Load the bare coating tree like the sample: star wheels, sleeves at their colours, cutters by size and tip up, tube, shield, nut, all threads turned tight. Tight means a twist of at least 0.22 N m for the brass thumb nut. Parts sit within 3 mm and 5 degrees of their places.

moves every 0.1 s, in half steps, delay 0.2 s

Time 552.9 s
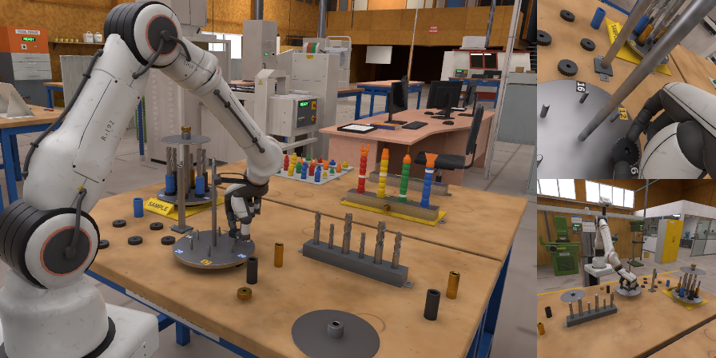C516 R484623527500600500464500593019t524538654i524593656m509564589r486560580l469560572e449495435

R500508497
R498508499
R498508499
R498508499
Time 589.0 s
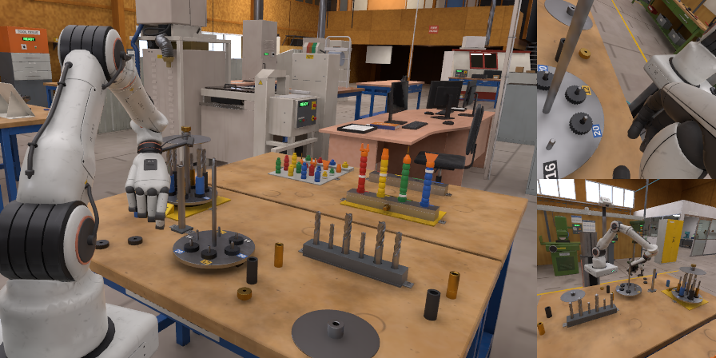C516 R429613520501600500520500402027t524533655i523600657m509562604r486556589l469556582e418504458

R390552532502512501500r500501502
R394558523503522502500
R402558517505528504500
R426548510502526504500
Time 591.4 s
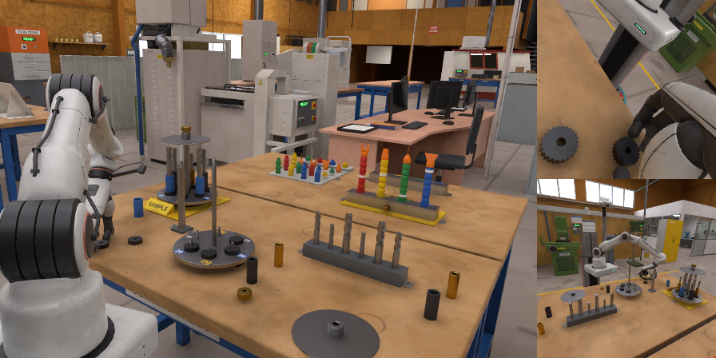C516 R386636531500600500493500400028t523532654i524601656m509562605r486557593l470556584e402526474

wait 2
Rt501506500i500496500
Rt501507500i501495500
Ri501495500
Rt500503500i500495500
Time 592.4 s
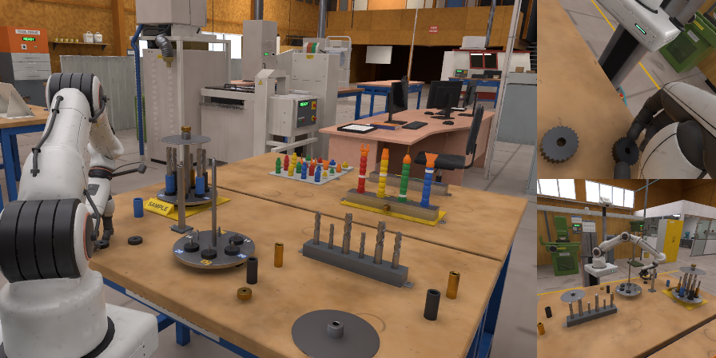C516 R386636531500600500493500400021t524537655i524596656m509562605r486557593l470556584e402526474

Rt501511497i502490497m500500495r500500496l501501496
Rr500500496
Ri501490497m500500496r500501496l501501497
Ri501489496m500500496r499501496l500501497
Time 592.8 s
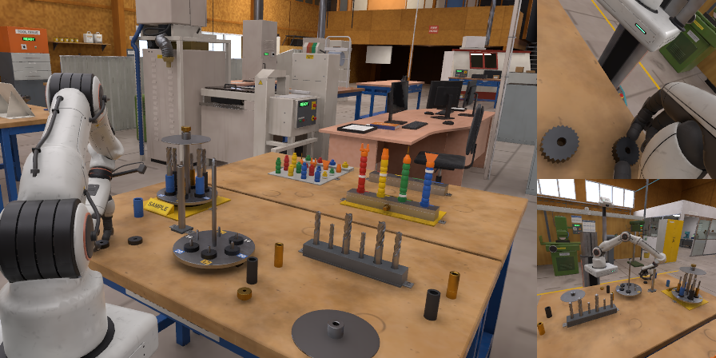C516 R386636531500600500493500400019t524539654i525595656m509562599r486557588l470556580e402526474

R501494498
R502484497m500500496r499501496l500501497
R510472498500504500500
R528462500500514500500m500501497r500502498l500501497
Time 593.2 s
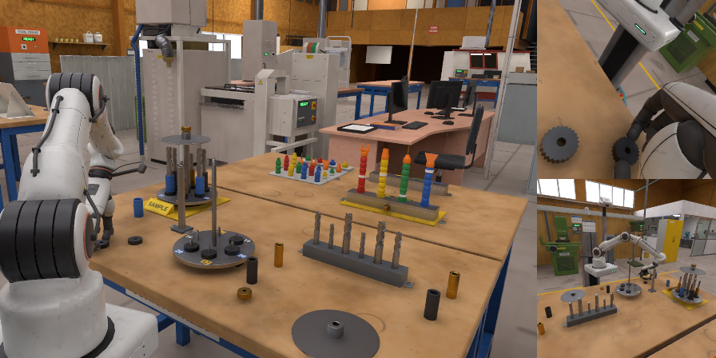C516 R386636531500600500493500400018t525539654i524595656m509562594r486558583l470558576e402526474

R553458501500526500500
R579450504500534500500m500502498r500502499l500501499
R597446503500538500500
R607448504500540500500r499502499
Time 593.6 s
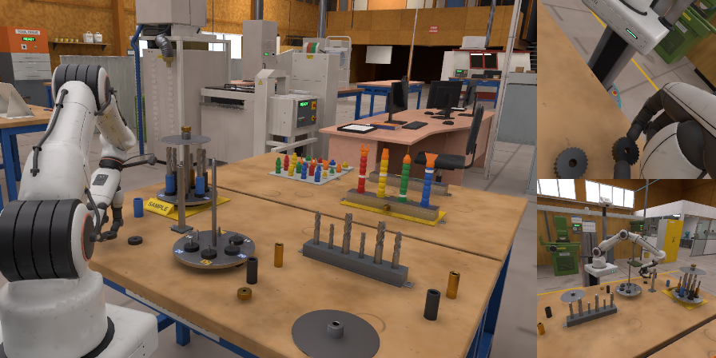C516 R394628532500600500479500402019t525539655i524595656m509563590r486559580l469559572e407521472

R607456501500540500500
R612462498500536500500
R613470496500532500500
R616476496500528500500
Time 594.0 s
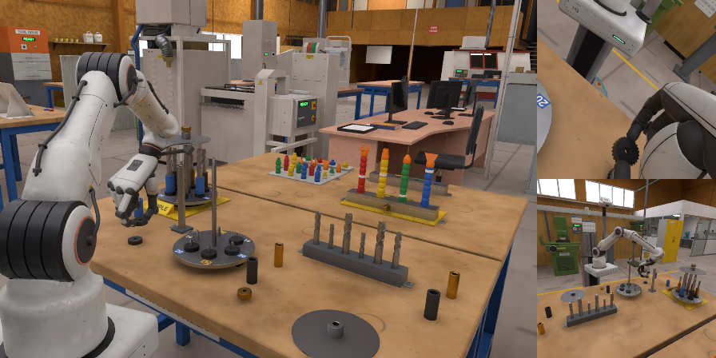C516 R414619533500600500454500411020t525539655i524595656m509564589r485561580l469559572e421515468

R617486498498524499500
R614498504498516499500
R615508510500508497500
R610518513501504498500
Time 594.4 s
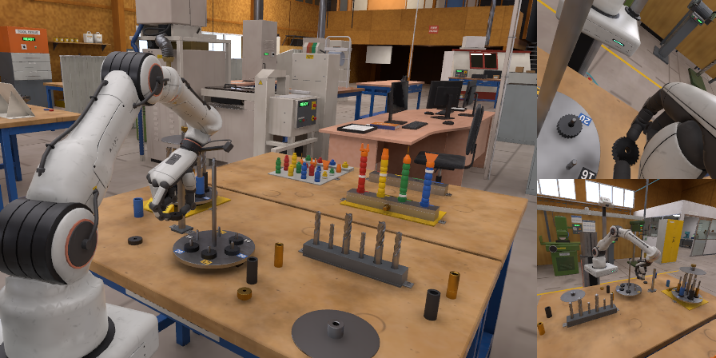C516 R439614532499600500436500423020t525539655i524595656m509564589r485561580l469559572e435514466

R602524517501504498500
R577524513500504497500
R549516509
R523506503501502496500
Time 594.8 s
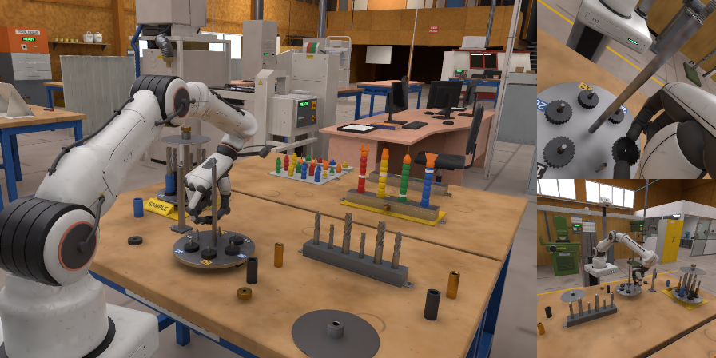C516 R465618536498600500431499427020t525539655i524595656m509564589r485561580l469559572e447525470

hold
hold
R497498500501498498500
R497500500
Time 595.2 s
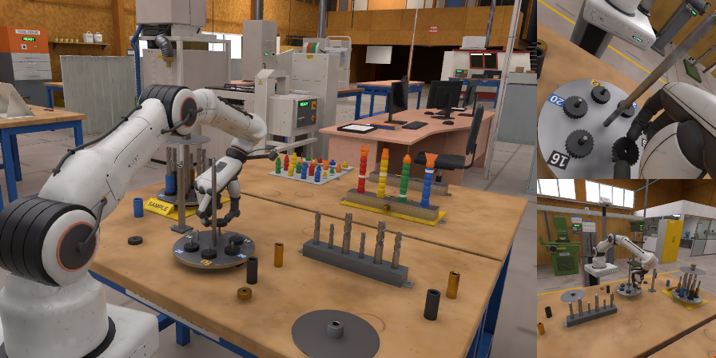C516 R470619536500600500430500428020t525539655i524595656m509564589r485561580l469559572e450530472

R496500499
R493502499
R496504499
R498508499
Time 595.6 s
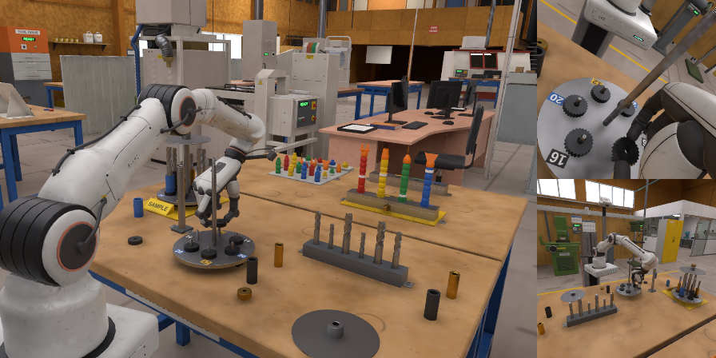C516 R470620537500600500431500428020t525539655i524595656m509564589r485561580l469559572e450530472

R501508498
R501508498
R500508497
R500508497
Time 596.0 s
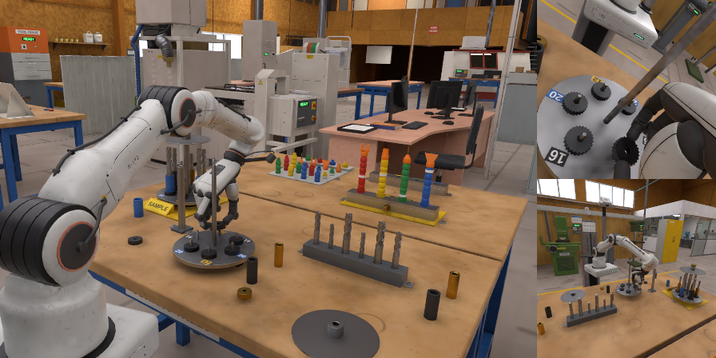C516 R469622537500600500431500428020t525539655i524595656m509564589r485561580l469559572e449531472

R498508499
R498508499
R498508499
R500508497
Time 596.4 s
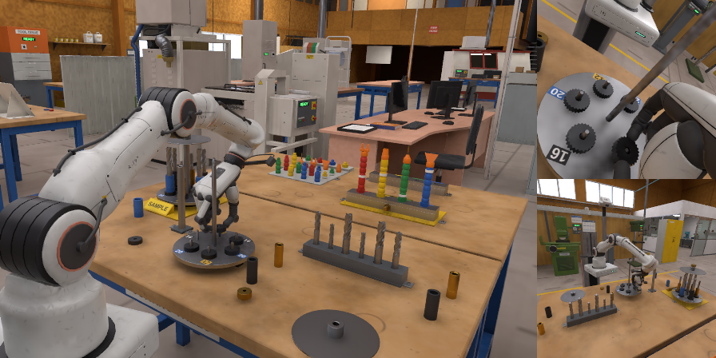C516 R469624537500600500431500428020t525539655i524594656m509564589r485561580l469559572e450531473

R500508497
R500510497
R498510499
R498508499
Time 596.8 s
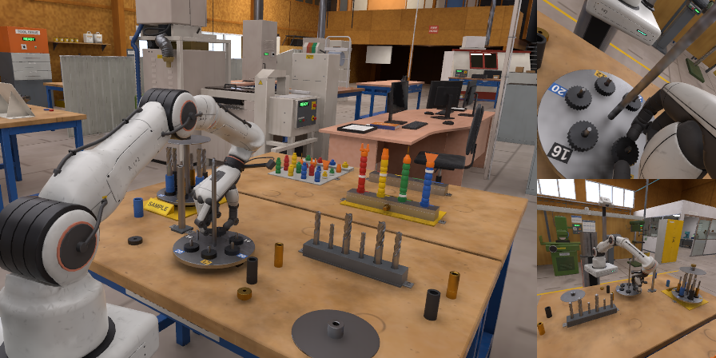C516 R469626537500600500431500428020t525539655i524594656m509564589r485561580l469559572e450532473

R500508497t499511496
R500508497
hold
hold
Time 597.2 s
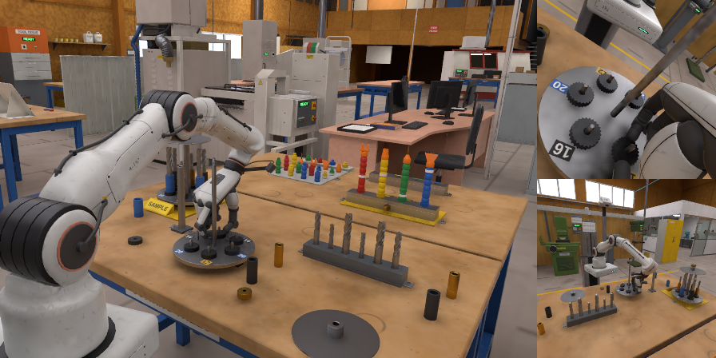C516 R469629537500600500431500428019t525539654i524594656m509564589r485561580l469559572e450533473

Rt500507498i501493498
Rt500502500i500498500
R498498499t500499500i500501500
R498494499t500499500i500501500
R500480500t500498500i500502500
R500462497t500498500i500502500
R495456496500496500500t499496500i499504500m500499502r500499501l500499501
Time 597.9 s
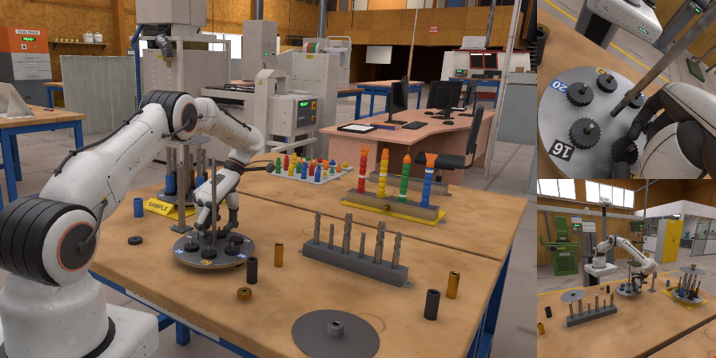C516 R469628537500600500431500428022t525537655i524596656m509564589r485561580l469559572e450533473

R485456493500492500500m500499507r500497504l501497504
R462450490500486500500m500497511r500499504l500498504
R436436484500478500500m500498511r500498509l501498508
R414432485498474499500m500500508l501499506
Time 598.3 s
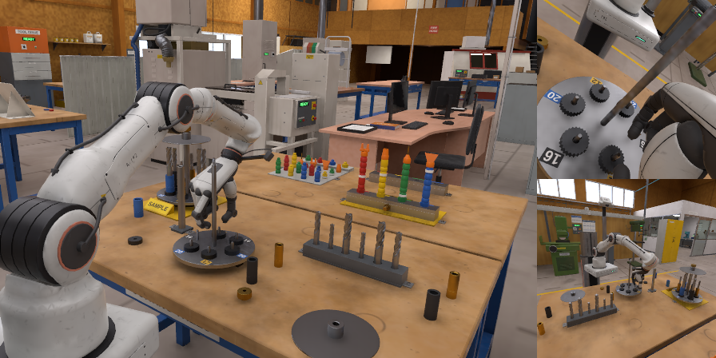C516 R467619536500600501434501425027t524534654i523600656m509563594r486559583l469557575e448529472

R401438490497472500500m500501505r500500505l501500503
R390458499497470500500r500500503l501500502
R386484511497468500500r500500503l501500502
R381512517497462500500l500500502
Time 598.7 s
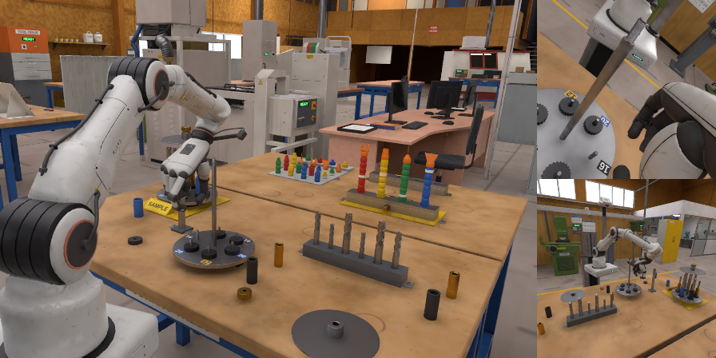C516 R447606534500600501450501413027t524533654i523600656m509562604r486558590l469556581e437517468

R388532518499456502500r500499502l501500502
R398548516499452502500
R407562510500452500500
R429576505502454501500
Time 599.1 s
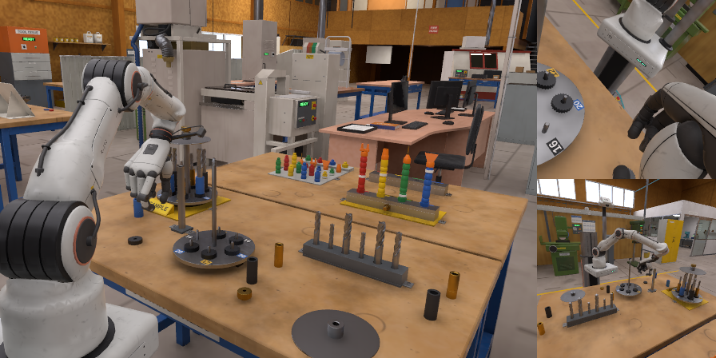C516 R422609538500600500479500402027t524533654i523600656m509562605r486557594l470556584e423518471

R450582498502456501500
R475570493502468501500
R492552491502480501500
R502524494503490502500
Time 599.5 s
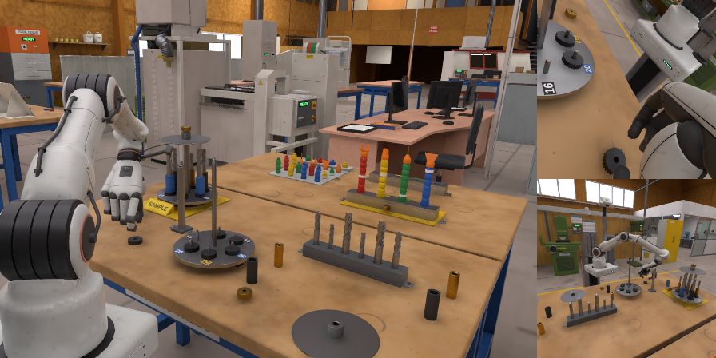C516 R408627539501600499513499401027t524533654i523600656m509562605r486557594l470556584e410526475

hold
hold
hold
R501498498t500499500i500501500
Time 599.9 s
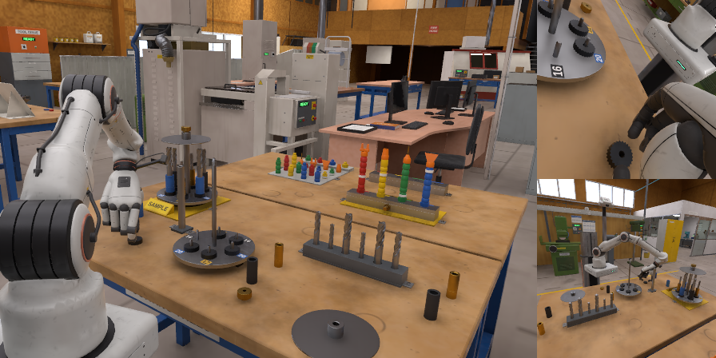C516 R407632539500600500520500402027t524533654i523600656m509562605r486557594l470556584e408527475

R501502498
R501506498
R501508498
R502508497
R501508496
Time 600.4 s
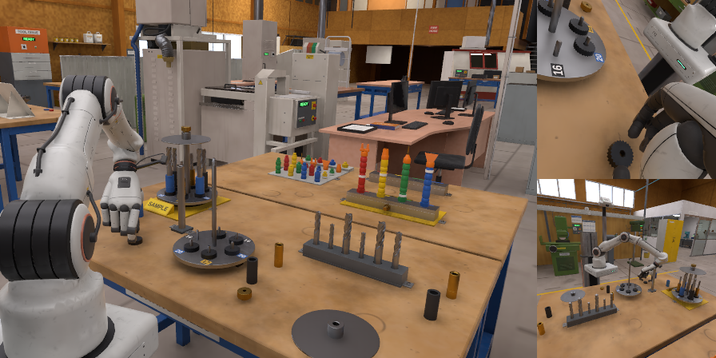C516 R407633539500600500520500402028t524533654i523601656m509562605r486557594l470556584e408527476

R500508497
R500506497
R501506498
R501508498500500500500
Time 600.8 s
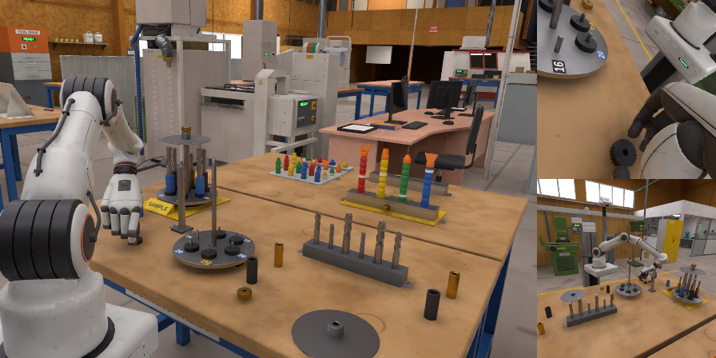C516 R407635539500600501520500402028t524532654i523601656m509562605r486557594l470556584e408528476

R501508498
hold
R501496498
hold
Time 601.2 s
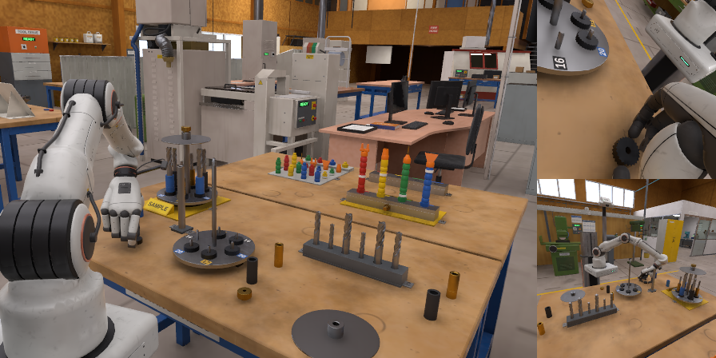C516 R407637539500600500519500402028t524532654i523601656m509562605r486557594l470556584e408529477

hold
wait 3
Rt501507500i501495500
hold
Ri500495500
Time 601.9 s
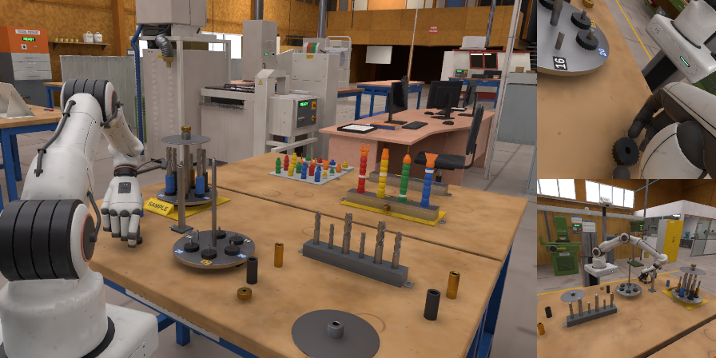C516 R408636539500600500519500402028t524532654i523601656m509562605r486557594l470556584e408529477

Rt500503500i500495500
Rt499497500i500499500
Rt500501499i501497499m500499499r500500499l500500499
Rt500506497i501493497m500499495r500500496l500500496
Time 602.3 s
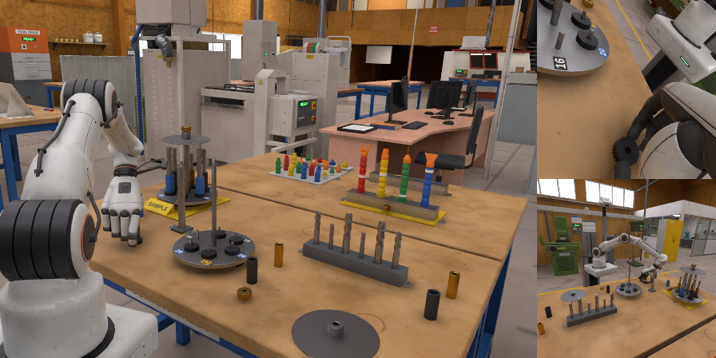C516 R408636539500600500519500402019t524539655i524596657m509562605r486557594l470556584e408529477

Rt501510497i502490496l501500496
Rm500500495r500500496l501501496
Rt501511497i502490496m500500496r500500496l501501496
Ri501490497m500500496r500501496
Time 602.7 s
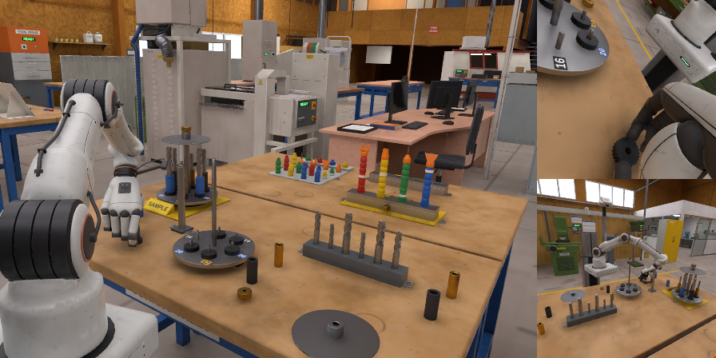C516 R408636539500600500520500402017t524539654i524593656m509561601r486557591l470556581e408529477

Rm500500496r500501496l500501497
R501492498m500500496r500501496l500501497
R502480497500498500500m500500496r500501496l500501497
R512464494500492500500m500501496r500501496l500501497
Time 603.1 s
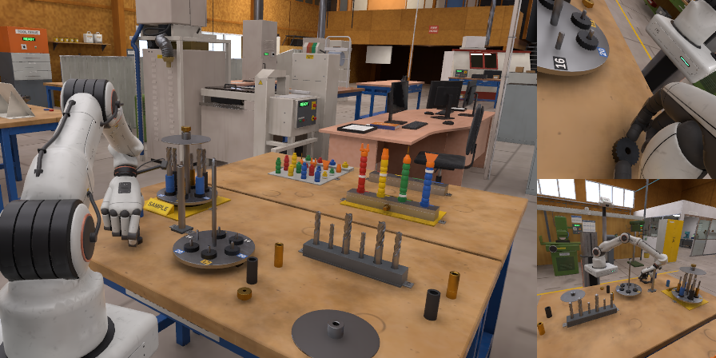C516 R408636539500600500519500402017t524539654i524593656m509562596r486557586l470557577e408529477

R526450490500484500500
R554444484500480500500m500502498r499502498l500501498
R583446477500482500500
R605454471498488499500
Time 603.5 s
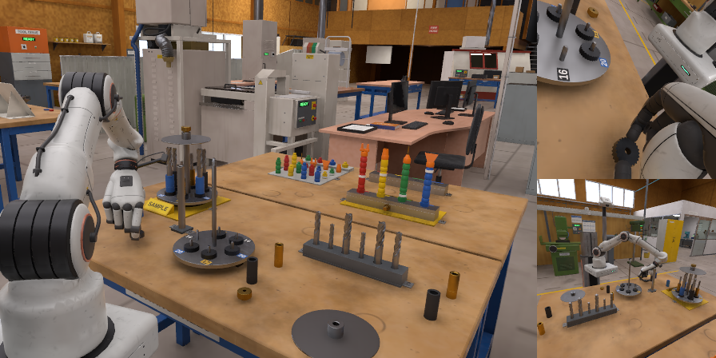C516 R410630538500600501526501403017t524539654i524593656m509562591r486558581l469559573e409524474

R613466470m500500499r500502499
R617480473498498499500
R617492478498498499500
R603498483
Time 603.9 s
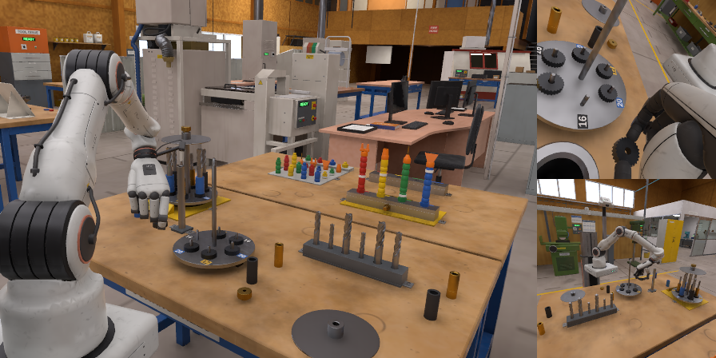C516 R431620533499600501535501406018t524539654i524593656m509564589r486560580l469559572e417513467

R578502488
R546502493
R520502498
hold
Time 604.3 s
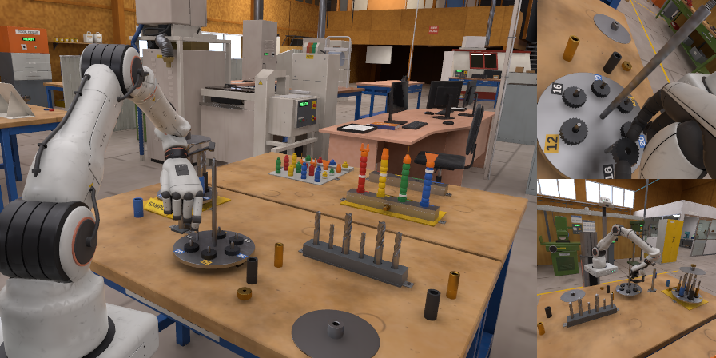C516 R452619530499600500536501407018t524539654i524593656m509564589r486561579l469559572e426511465

hold
hold
hold
hold
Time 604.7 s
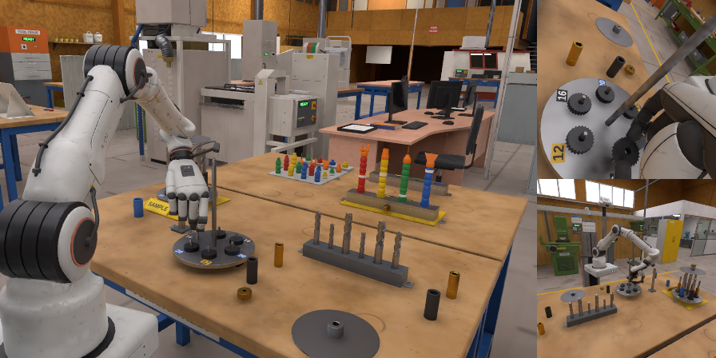C516 R454620530500600500536500407018t524539654i524593656m509564589r486561579l469559572e427512465

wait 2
R501500496
hold
R501502496
R501504498
R501508498
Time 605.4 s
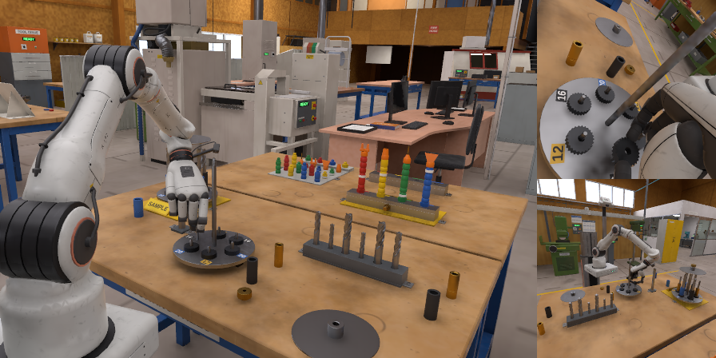C516 R454620529500600500536500407018t524539654i524593656m509564589r486561579l469559572e427512465

R501508498
R500508497
R500508497
R500508497
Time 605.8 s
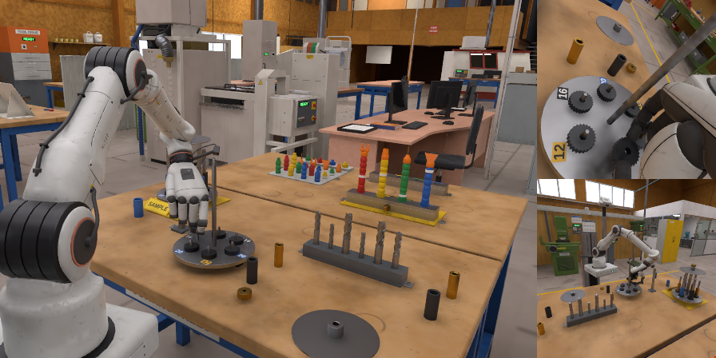C516 R454622529500600500536500407018t524539654i524593656m509564589r486561579l469559572e427512466

R502508497
R502508497
R500508497
R500508497
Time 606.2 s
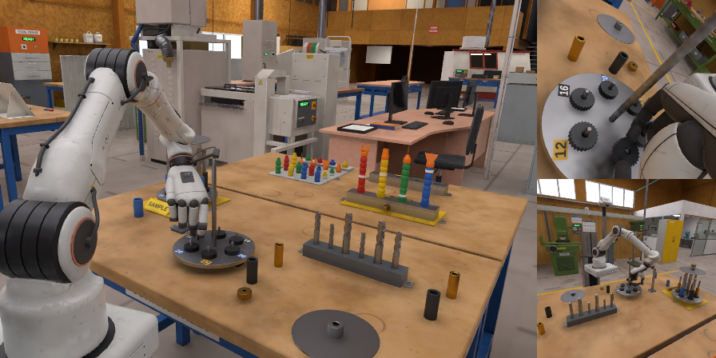C516 R454624529500600500536500407018t524539654i524593656m509564589r486561579l469559572e427513466

R500508497
R501508498
R501508498
R500508497
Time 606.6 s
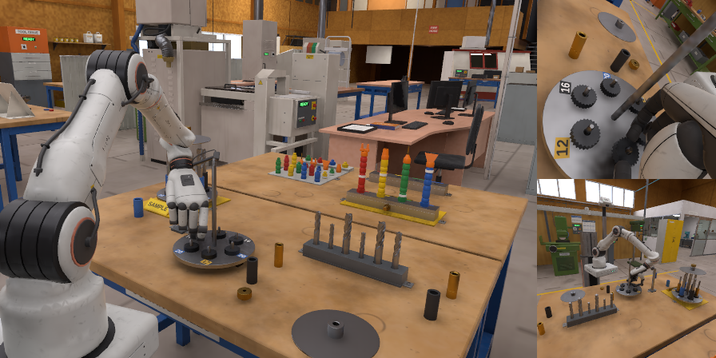C516 R454627529500600500536500407018t524539654i524593656m509564589r486561579l469559572e427514467

R500508497
R501506498
R501498498
hold
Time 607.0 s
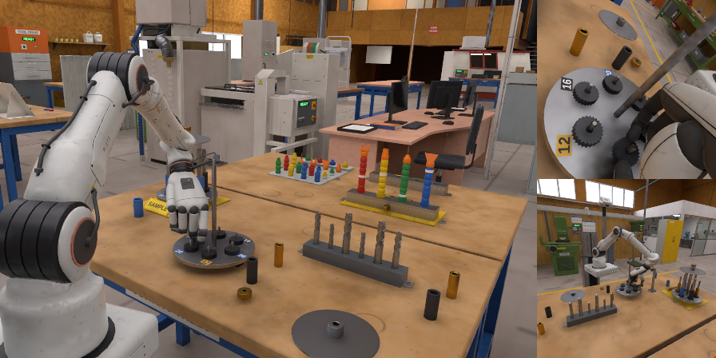C516 R454629529500600500536500407018t524539654i524593656m509564589r486561579l469559572e427515468

R500498497
hold
hold
hold
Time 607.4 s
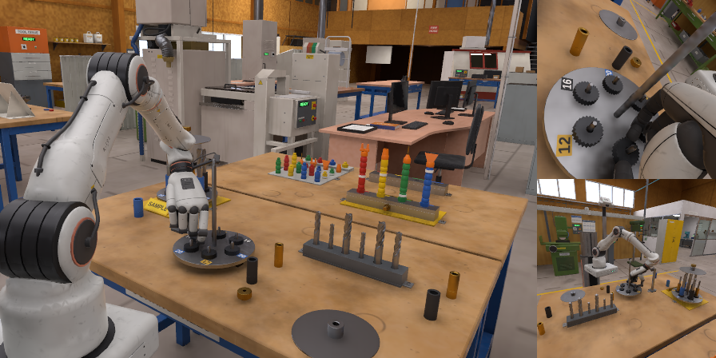C516 R454629529500600500536500407018t524539654i524593656m509564589r486561579l469559572e427515468

Rt501509497i501491497
R501496496t501504499i501496499
Rt500499500i500501500
R501492498
R501480498t499499500i499502500
R501470498t499498500i499502500
R500466497t499495500i499505500m500499503r500499502l500499502
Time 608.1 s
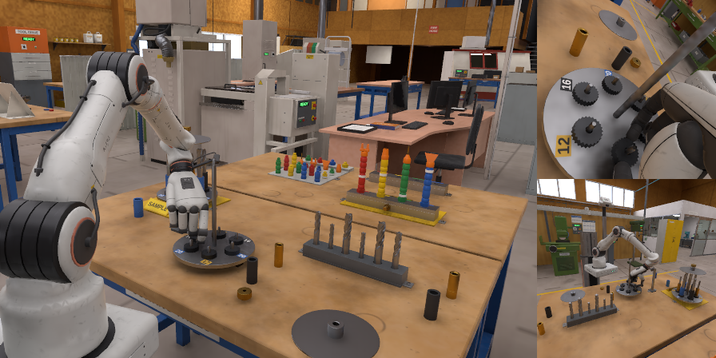C516 R454628529500600500536500407020t524538655i524594657m509564589r486561579l469559572e427515468

R499470494500502500500t500496500m500499508r500498506l501498505
R497466488500508500500m500500510r500495507l502496506
R496464479500512500500i500501500m500500509r500498508l501498507
R494466472500512500500i500501500m500499508r500500505
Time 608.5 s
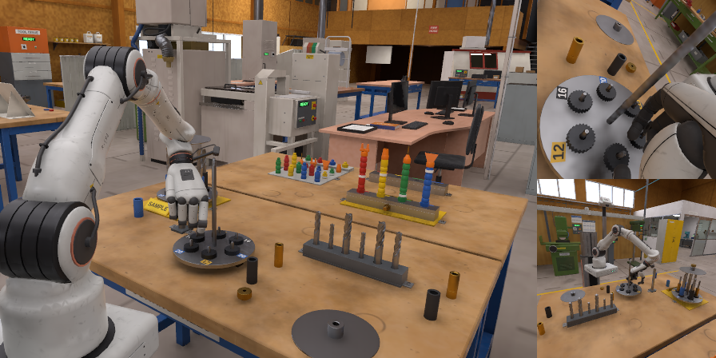C516 R454622529500600500535500406026t523534655i523599657m509563592r486560582l469558574e427512465

R494472472500510500500r500501505l500500505
R497484482m500500503r500500503l500500502
Rr500500503l500500503
Rm500500501r500499502l501500502
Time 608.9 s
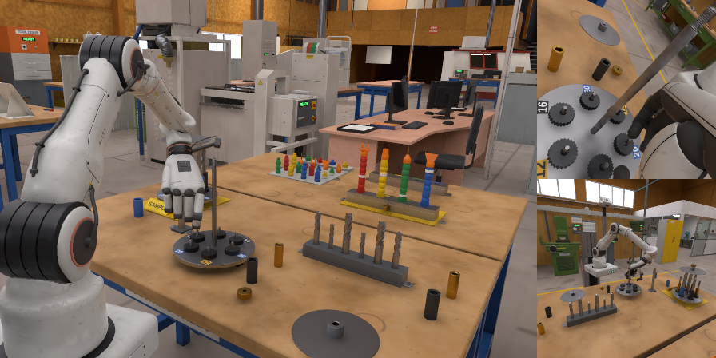C516 R453615524500600501527501404027t523533655i523600657m509562604r486558590l469556582e427507460

hold
hold
Rt500497505i500505507m499500506
Rt500484517i501520519m498502529
Rt502469521i506537520m498531558
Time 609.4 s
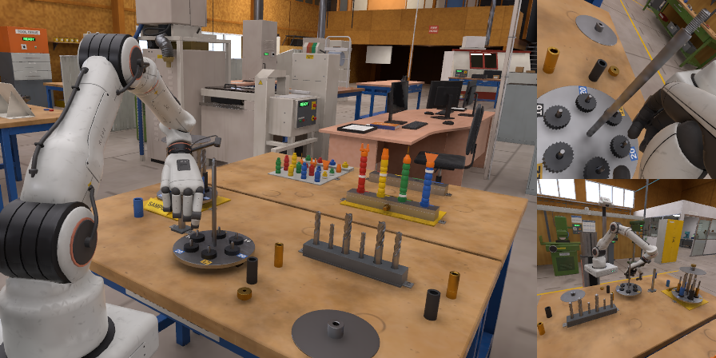C516 R453614523500600500527500404027t523533655i523600657m509562605r486557594l470556585e427507460

Rt501460514i509538511m500577562
Rt499470504i508520502m502573538
Rt497485499m502552511
Rt497494498i502504499m501521500
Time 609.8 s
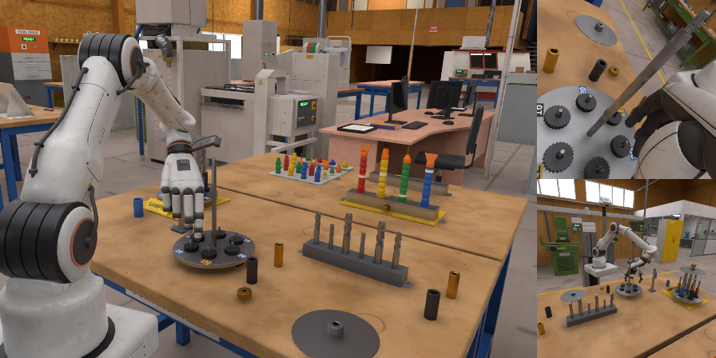C516 R453614524500600500527500404095t525501677i529639678m507595668r486557594l470556585e427507460

hold
hold
hold
hold
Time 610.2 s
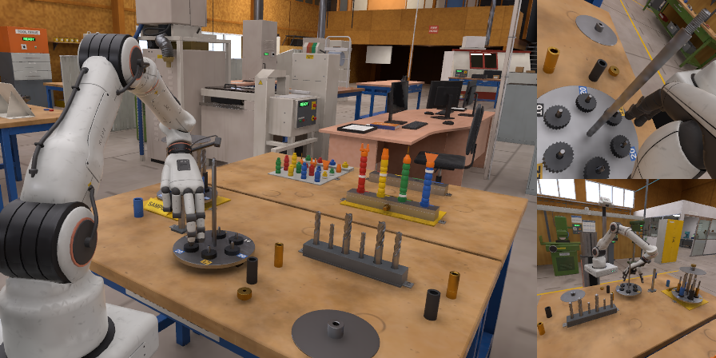C516 R453614523500600500527500404137t521485675i533648677m509648678r486557594l470556585e427507460

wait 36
R501484483500502500500t500508502i500494501m500498500
R504468463t500513502i500489501m500493500
R508452435500504500500t500516501i500486501m500488500
R514446412499506502500t500512500i500488500m500488500
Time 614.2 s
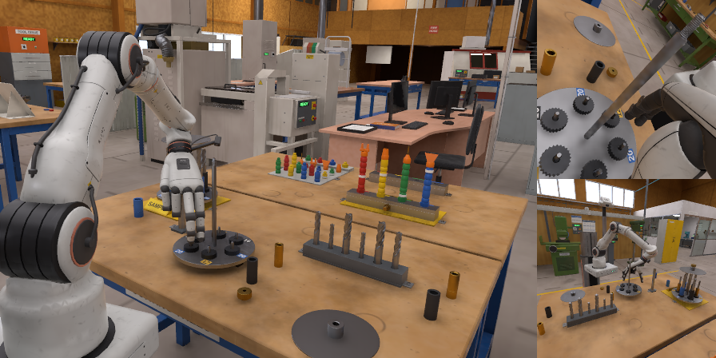C516 R453613522500600500526500404137t521486675i533647677m509648678r486557594l470556585e427506459

R526450398497508500500t500510500i500489500m500488500
R538462398497508500500t500511500i500489500m500488500
R559482407497506500500t500513500i500488500m500488500
R580500416497506500500t500511500i500489500m500488500
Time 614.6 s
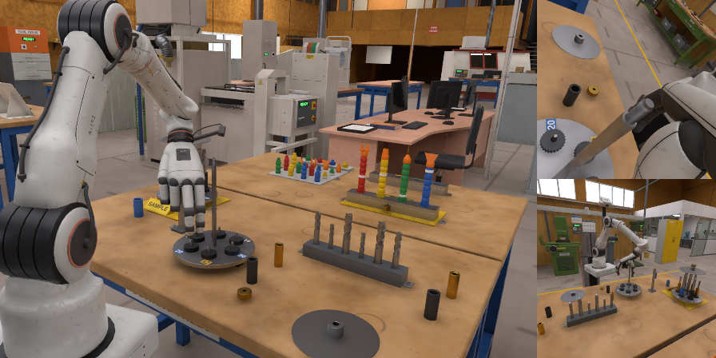C516 R457602503500600501522501402103t521505677i533628678m509631678r486557594l470556585e427494443

R592520436t500509500i500488500m500488500
R600532455496504499500t500509500i500488500m500488500
R603544477497506498500t500509500i500488500m500488500
R598548496497510498500t500509500i500489500m500488500
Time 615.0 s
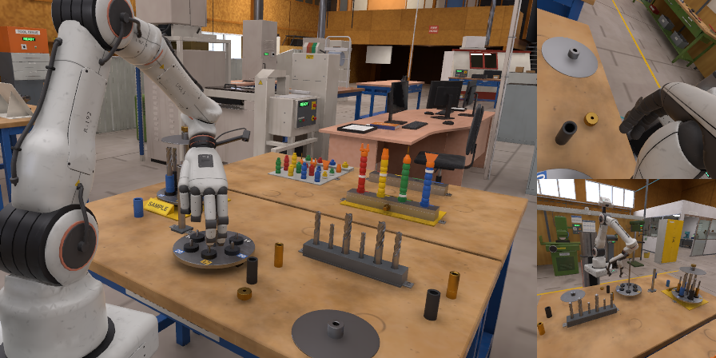C516 R474603487499600501519502402074t521519677i533612678m509615678r486557594l470556585e431489433

R576540504497510498500t500509500i500495500m500494500
R553528504500508497500t500503500i500497500m500495500
R527514501t500503500m500497500
Rt500502499i500498499
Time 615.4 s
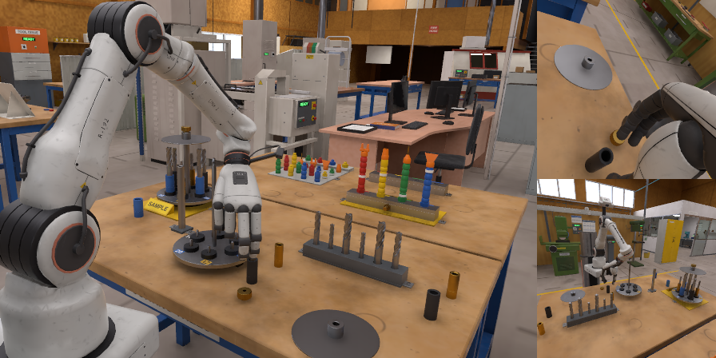C516 R493612486499600499512500401050t521530677i533601678m509603678r486557594l470556585e441495440

R500498497t501508498i500495499m500496499r500501497l500500497
Rt500502500i500499500m500499500r499500500l500500499
Rm500498500r500500501l500500501
R500504500t499501501i500497500m500496500
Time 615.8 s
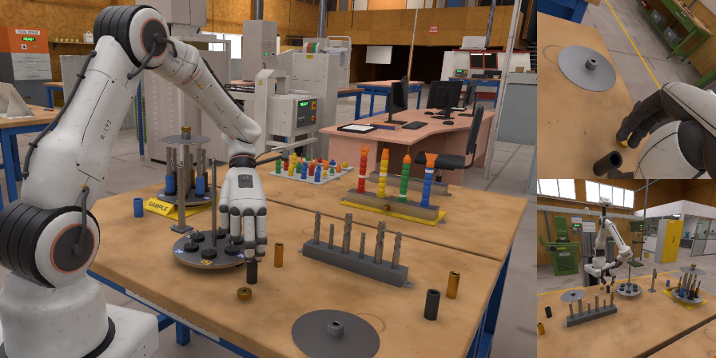C516 R495613486500600500511500401041t522535676i533597677m509599678r486557592l470556583e443496441

R500512500t500504500i500496500m500495500
R500526500t500505500i500496500m500495500
R498536499t500505500i500496500m500495500
R500532497t500504500i500496500m500495500
